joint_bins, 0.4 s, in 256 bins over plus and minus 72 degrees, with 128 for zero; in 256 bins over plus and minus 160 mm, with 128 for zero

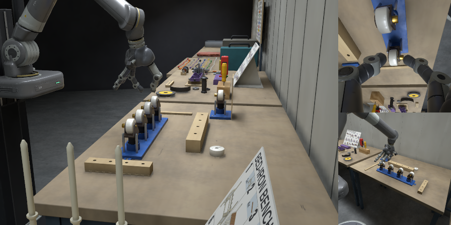R joints -8 27 -17 99 12 67 141, 629 26 175, 7 29 -95, -99 9 -5, 31, tips 0 -27 176, 30 125 157, 0 27 178, -30 125 157. Torso joints 768. Base. Camera 1143 -1265 443, -30 92 -26, 95 31 -1

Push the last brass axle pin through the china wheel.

127 137 132 117 119 137 118 24 128 133 128 128 128 128 128 123 128 128 128 128 128 128 128 128
